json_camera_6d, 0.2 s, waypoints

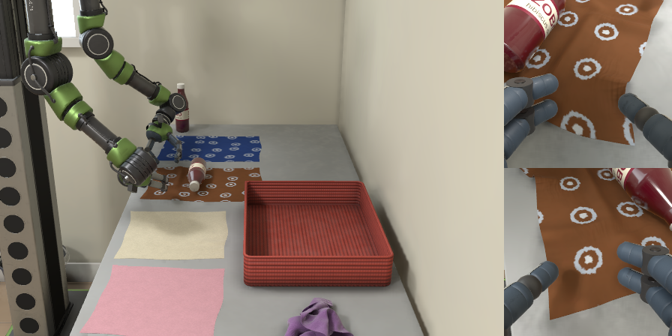R -297 51 1890, 31 24 92, 95 2 -32, 47, tips 0 -33 145, 12 32 147, -12 32 147. L -285 -31 2101, 28 80 -53, -96 19 -23, 49, tips 0 34 146, 12 -32 147, -12 -32 147. Base. Camera 1587, 0 -93 -37
{"right": {"position": [-0.297, 0.051, 1.890], "rotation": [0.092, -0.971, 0.221, 0.947, 0.016, -0.321], "gripper": 0.047, "thumb": [0.000, -0.033, 0.145], "index": [0.012, 0.032, 0.147], "middle": [-0.012, 0.032, 0.147]}, "left": {"position": [-0.285, -0.031, 2.101], "rotation": [0.080, -0.572, -0.816, -0.956, 0.188, -0.226], "gripper": 0.049, "thumb": [0.000, 0.034, 0.146], "index": [0.012, -0.032, 0.147], "middle": [-0.012, -0.032, 0.147]}, "base": [0.000, 0.000, 0.000]}

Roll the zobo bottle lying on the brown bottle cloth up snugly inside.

{"right": {"position": [-0.297, 0.055, 1.894], "rotation": [-0.001, -0.993, 0.120, 0.952, -0.038, -0.304], "gripper": 0.048, "thumb": [0.000, -0.032, 0.145], "index": [0.012, 0.032, 0.147], "middle": [-0.012, 0.032, 0.147]}, "left": {"position": [-0.285, -0.026, 2.101], "rotation": [-0.001, -0.643, -0.766, -0.955, 0.229, -0.190], "gripper": 0.048, "thumb": [0.000, 0.034, 0.145], "index": [0.012, -0.032, 0.147], "middle": [-0.012, -0.032, 0.147]}, "base": [0.000, 0.000, 0.000]}
